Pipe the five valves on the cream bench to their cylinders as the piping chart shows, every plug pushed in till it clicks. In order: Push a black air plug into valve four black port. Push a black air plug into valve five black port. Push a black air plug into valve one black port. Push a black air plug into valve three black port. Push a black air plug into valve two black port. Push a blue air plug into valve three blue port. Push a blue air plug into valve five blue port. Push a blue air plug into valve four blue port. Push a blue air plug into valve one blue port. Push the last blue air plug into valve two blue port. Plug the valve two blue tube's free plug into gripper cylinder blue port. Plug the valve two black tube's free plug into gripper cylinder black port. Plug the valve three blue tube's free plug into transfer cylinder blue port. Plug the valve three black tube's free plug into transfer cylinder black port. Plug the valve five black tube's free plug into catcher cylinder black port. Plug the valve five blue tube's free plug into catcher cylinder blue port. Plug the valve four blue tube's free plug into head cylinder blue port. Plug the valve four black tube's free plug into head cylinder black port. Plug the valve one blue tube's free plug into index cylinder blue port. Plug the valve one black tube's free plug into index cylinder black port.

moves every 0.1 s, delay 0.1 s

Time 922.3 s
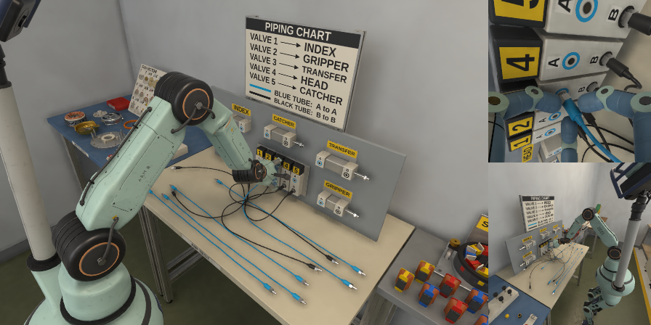C532 R526664496541554574441577477020t500482632i516509632m484509632e465557418

R495502496508505491500
R495503495508506491500
R495502496508506490500
R495503496508505491500t500505501i496498501m504498501
R497501498505503494500
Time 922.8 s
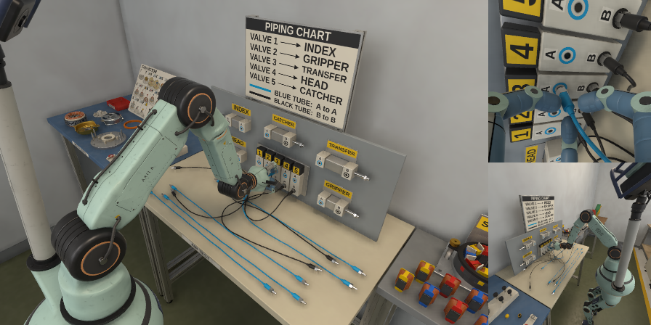C532 R524665494556535575454588494020t500482632i516509632m484509632e466562423

R500501500t500505500i496498500m504498500
Rt500505500i495497500m505497500
R501500501t500505500i495497500m505497500
R501500501t500499500m505497500
R502501502i495497499m501500499
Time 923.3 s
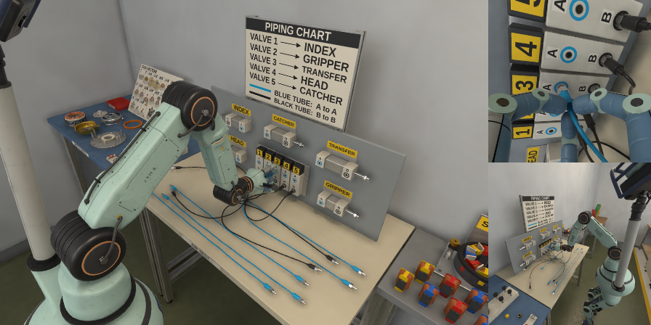C532 R523665493560528575458591499007t500488633i510506633m490506633e466565425

R505501505t500506496i492496494m508495494
R508500508t500510495i490495492m510495492
R510500510t500507497i494497496m507497496
R511501512t500505498i495497497m506496497
R511501512
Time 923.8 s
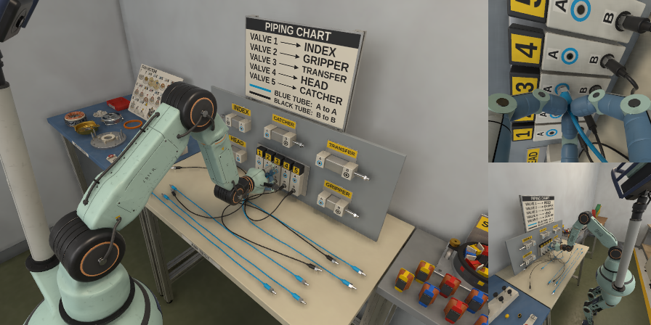C532 R524665494560528575458591499006t500489632i508505632m490506632e467565425

hold
R506501506
R502502503
R501502502
hold
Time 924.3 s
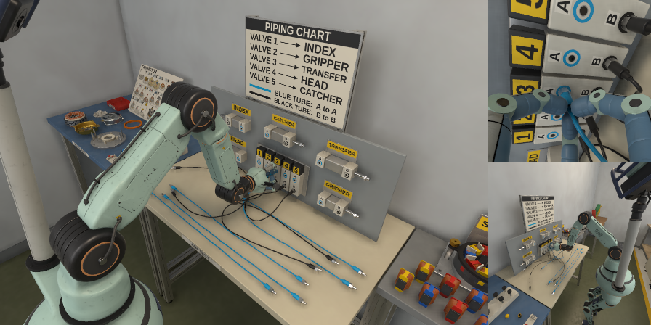C532 R525665495560528575458591499006t500489633i509505631m490506632e467565425

hold
hold
hold
R501501501
R499501499t500502498i499499499m503498498
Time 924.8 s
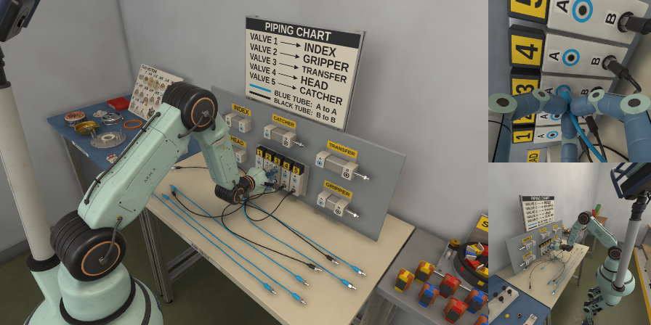C532 R525665495560528575458591499006t500488633i509505632m490506632e467565426

R498500498t500496499i505503500m497502500
R497499497t500492500i508505501m493505500
R496492495500500502500t500492500i508505500m492505500
R495484491500501504500t500495500i506503501
R497482480498502509500i503502500
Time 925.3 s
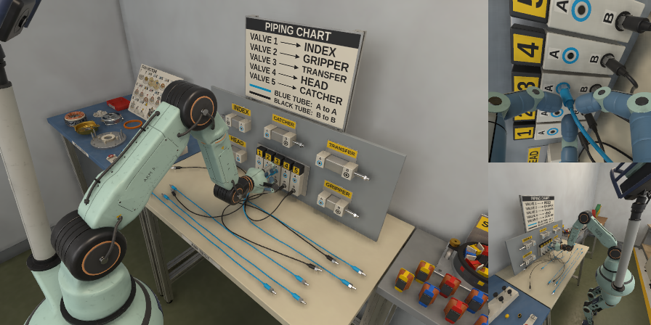C532 R523664493559529575457590499019t500481633i515508632m486508632e466563424

R500485470497504514500
R505492466496506517500
R510499465495508517500
R513503466494509516500
R514505466494510515500
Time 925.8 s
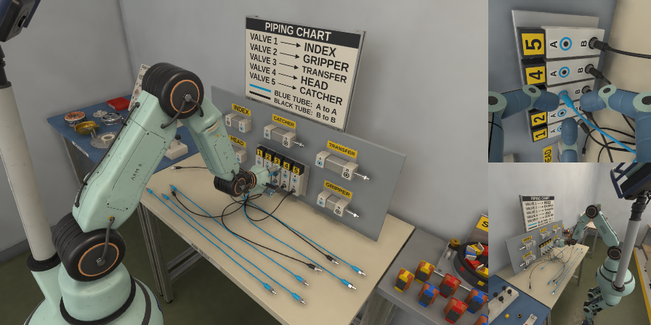C532 R525658478557547568436577499025t500480633i518510632m482510632e461550411

R514507466493511514500
R515507467493511513500
R516507468493512513500
R518507468493513513500
R520506469493513511500
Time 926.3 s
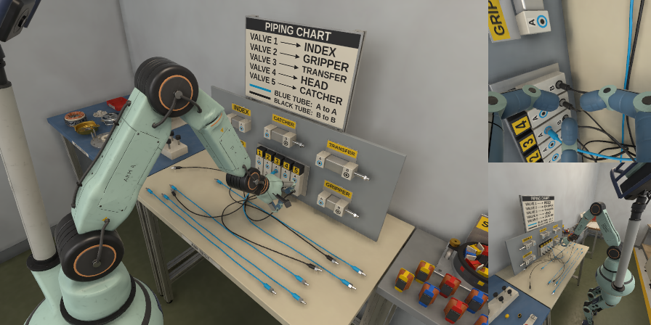C532 R533662459553569549419558506025t500480633i518510632m482510632e460545403

R521506470492514510500
R523506471492515509500
R525505472492515508500
R528504472492516507500
R530503473492517506500
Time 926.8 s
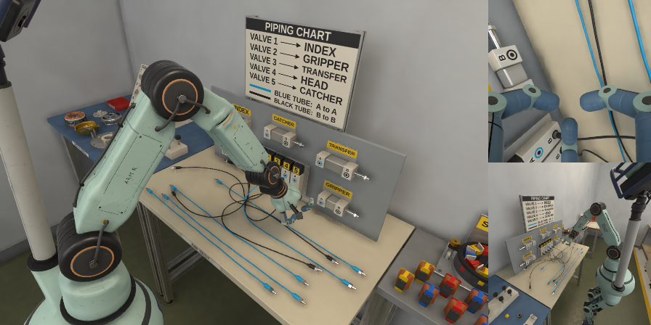C532 R544666442549583525413545522025t500480633i518510632m482510632e464547401

R532502475491517504500
R532502477491517503500
R531503478491517502500
R530504478491517501500
R529505479491516499500
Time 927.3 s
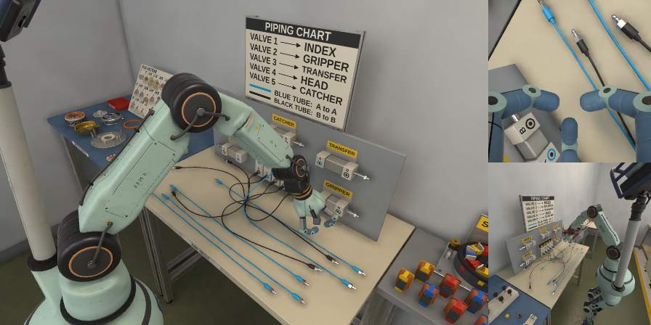C532 R560668428546589497420543542025t500480633i518510632m482510632e473554403

R528506480491516498500
R527509481491517498500
R525513482491517498500
R521520485492514497500
R516524487492511497500
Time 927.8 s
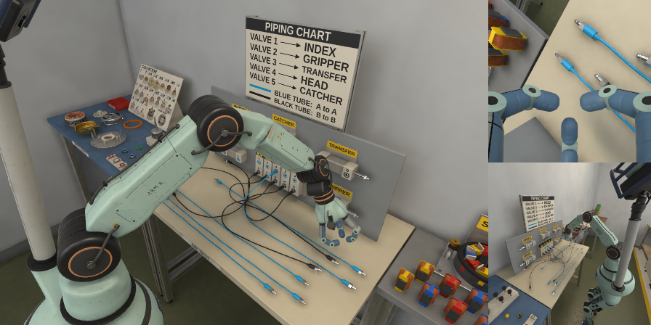C532 R575672416542585469436552557025t500480633i518510632m482510632e484568407

R508516493495506499500
R502506498
R500500500500500499500
hold
hold
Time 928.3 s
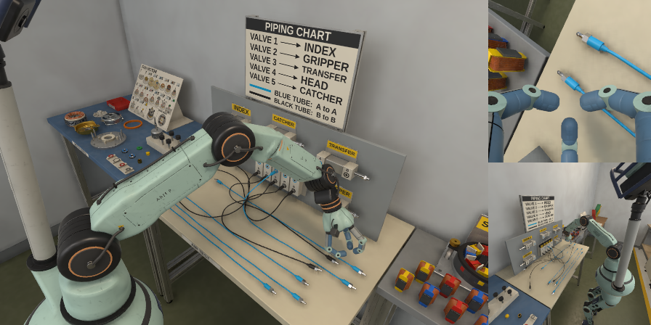C532 R579679412540582459443557559025t500480633i518510632m482510632e489577409

R505511496
R510520491
R512522488
R511519489500500500500
R508516492
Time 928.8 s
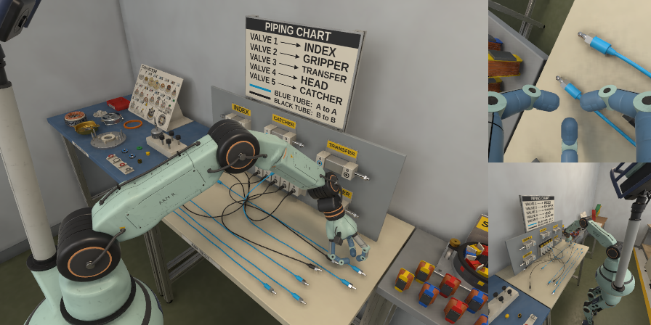C532 R583685409540582459443557559025t500480633i518510632m482510632e492583408

R506513494
R504510496
R501508499t500506500i496498500m504498500
R500506500
R500507500t500505500i496499501m504498500
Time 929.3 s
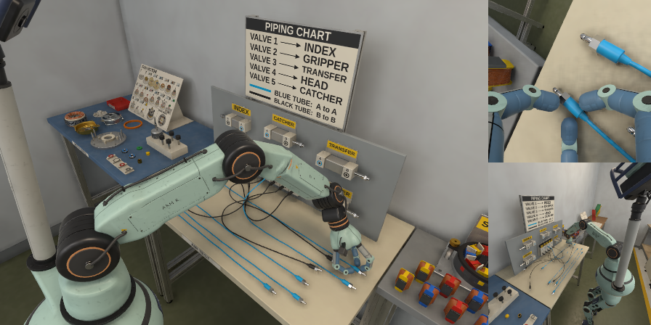C532 R585691407540582459443557559023t500481633i517509632m483509632e495588407

Rt500504500i495500501m505499501
Rt500499500i495500501m505499501
Ri495500500m505499500
Ri500503500m505498500
Rt500501500i497502499m502501499
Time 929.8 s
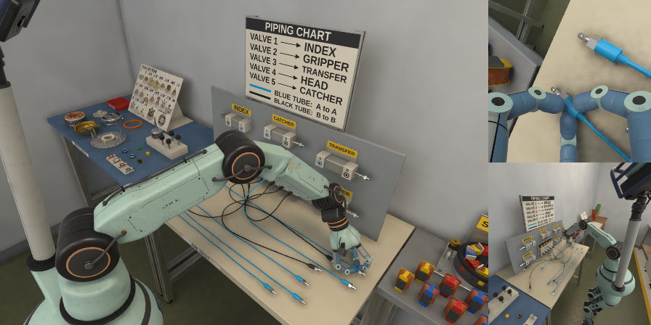C532 R585692407540582459443557559012t500484632i513504633m488505633e495588407

Rt500504498i494501497m504500497
hold
Rm504500497
Ri494500497m506499497
R501503500
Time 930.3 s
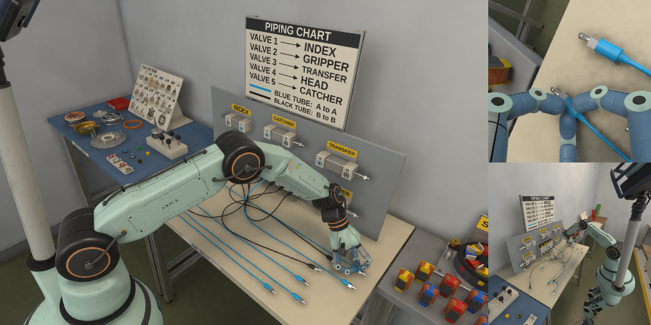C532 R585692407540582459443557559011t500486631i513504632m489504632e495588407

R501495502
R499484505500498499500
R495474510501492499500i493499496m506499496
R489471514501486499500t500500501
R483474518501483500500m507499496
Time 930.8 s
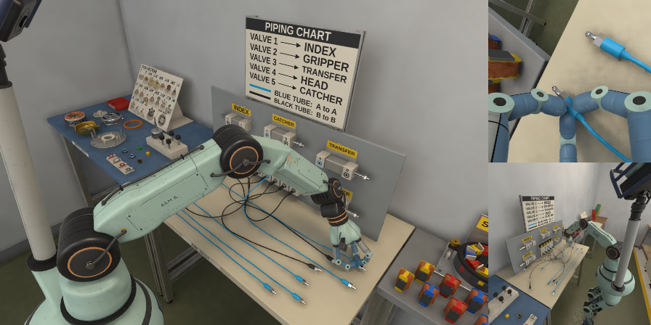C532 R585686409542582461440557556010t500488630i513505632m489504632e493583407

R479479523501481501500
R477484524501481502500
R475487524501481502500
R474489524501481501500m507500496
R474491524502481501500
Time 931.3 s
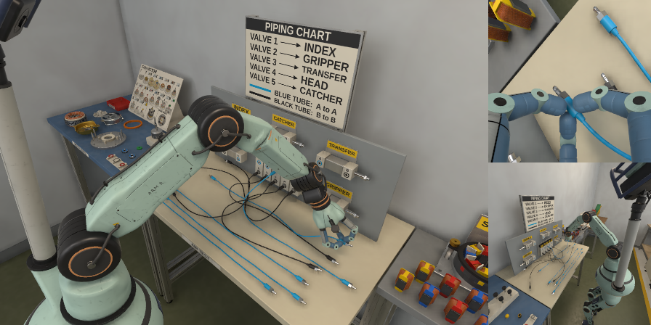C532 R574675421552583479424556534010t500488631i513505632m489504632e481565407

R474491525502481501500i493499497
R474491525502481501500
R474491525502481501500
R475492525503481500500i493498496
R475492526504481500500
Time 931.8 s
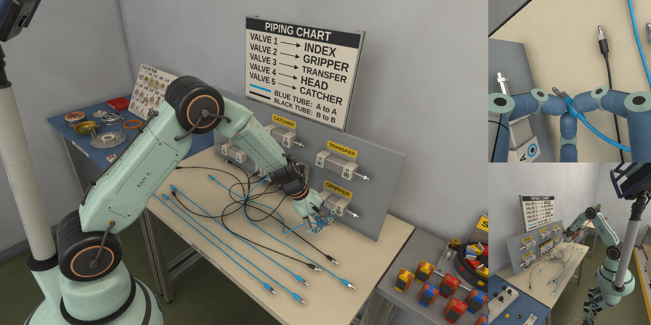C532 R560670435554584501416554506010t500488631i513505633m489505632e472555406

R475492526503481500500i493499496m507500496
R475491526503481499500
R475492526504481499500
R476493526505481499500
R477493527505481498500i492499496
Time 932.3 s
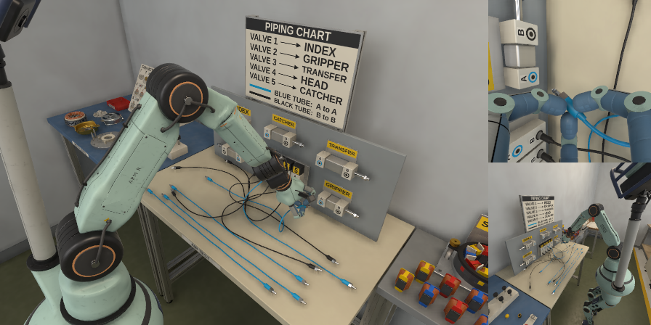C532 R546665451551582525420556480010t500488631i513505633m489505632e464548404

R478494528505482498500
R480495530505482497500t500499501
R486498531505482497500
R493502532505483497500
R503506527505488498500
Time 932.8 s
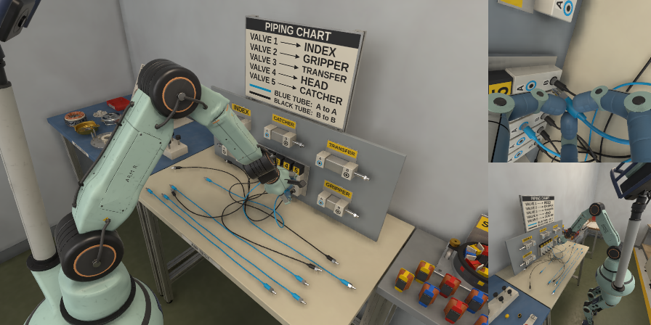C532 R535661467542577548433562459010t500487632i513505632m489506633e461547405

R510509520503493498500
R509506510502497499500
hold
hold
R500500500
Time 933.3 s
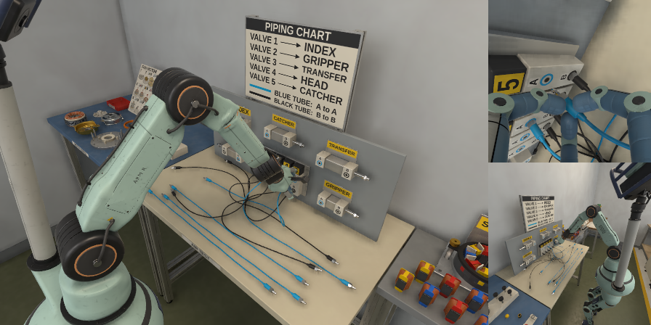C532 R537664476537573557440566455010t500487632i513505632m489506633e466552409

hold
hold
hold
hold
hold
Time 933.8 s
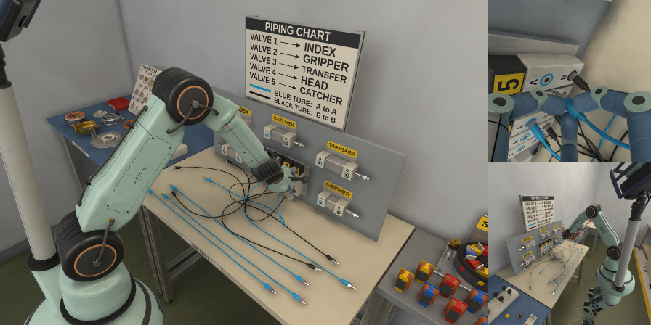C532 R537664476537573557440566455010t500487632i513505632m489506633e466552409

Ri492499495
hold
R501500501t500501500i490498494m508498495
R504501504499503501500t500501499m509498494
R506501506498505502500
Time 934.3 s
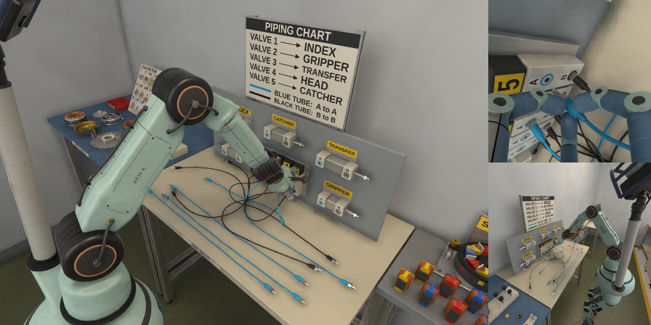C532 R537664476537573557440566455010t500487632i513505632m489506633e466552409

R506500506i490499494
R505500505
R505500504
R504500504501500499500
R503499504504501496500
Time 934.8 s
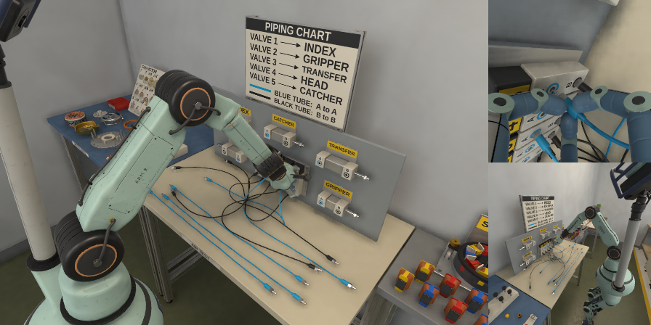C532 R540665479539575554437564456010t500487631i513504632m489506632e467554411

R503499504507501493500
R504499504509502492500t500502498i492498495m508496495
R506499504510502491500i492497495
R505500503506501493500t500502499
hold
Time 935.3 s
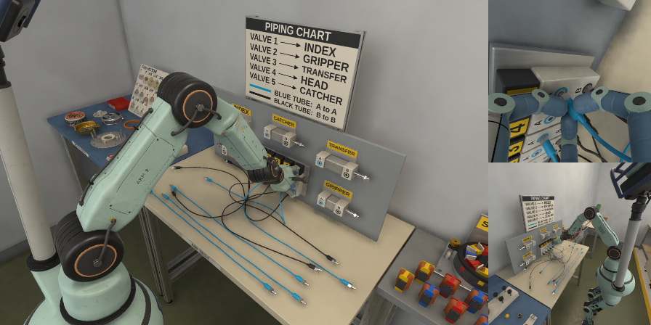C532 R542664481547563562444576466009t500489630i513505632m489506632e468555412

R502500502501500499500
hold
hold
R500500500
hold
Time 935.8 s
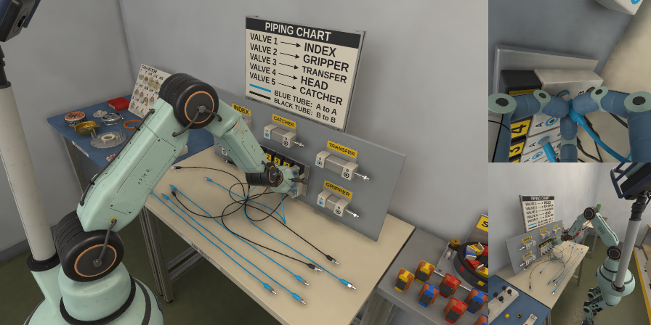C532 R542664481550560563446578468008t500490630i513505632m489505632e469556412

Ri492498496m508497495
R501500501
hold
Ri494498497m506498496
Ri498499499m502499499
Rt500499500i501501500m499500500
R500501500t500496500i503502500m497502500
R500501500t500495500i504503500m496502500
Ri503502500m497502500
